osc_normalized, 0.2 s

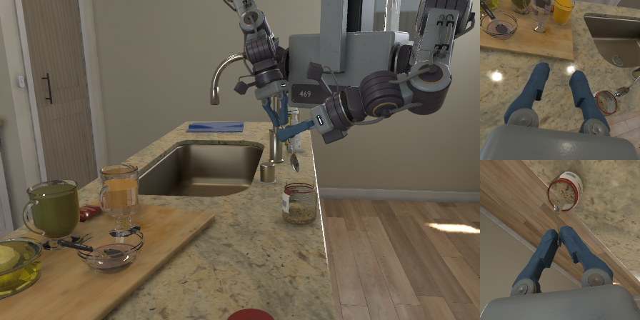R 298 -46 244, 3 35 -94, -11 -93 -35, 1. L 486 80 260, 11 -90 -43, -99 -12 0, 26. Base. Camera 1158 437 409, -79 -56 -26, -57 82 -1

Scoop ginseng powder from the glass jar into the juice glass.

[-0.010, 0.026, -0.012, -0.016, -0.002, -0.006, 0.99, 0.000, 0.000, 0.000, 0.000, 0.000, 0.000, 0.28, 0.000, 0.000, 0.000]
